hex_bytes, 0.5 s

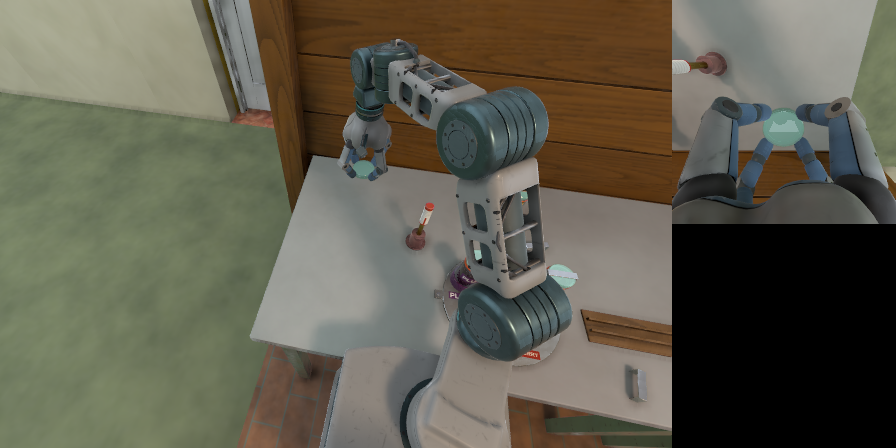R 72 559 570, 0 100 1, -55 -1 83, 51, tips 0 -35 157, 34 0 157, 0 35 157, -36 0 157. Base. Camera 757, 0 82 57, 100 0 0

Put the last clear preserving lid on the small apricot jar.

7611FE78E800800800C67800800800800800800800800800800800800800800800
